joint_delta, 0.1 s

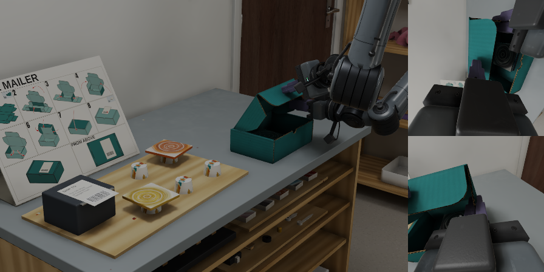R joints 7 4 -76 56 73 -4 38, 448 -47 952, 99 -4 -10, -5 -100 -3, 6. L joints 1 26 -68 107 50 -33 -77, 416 47 1027, 86 -19 -47, -46 11 -88, 0. Torso joints 739. Base. Camera -485 1524 1548, 59 -72 -36, -77 -63 1

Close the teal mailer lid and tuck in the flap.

R499497502499503499497516 L499501500498496498505500
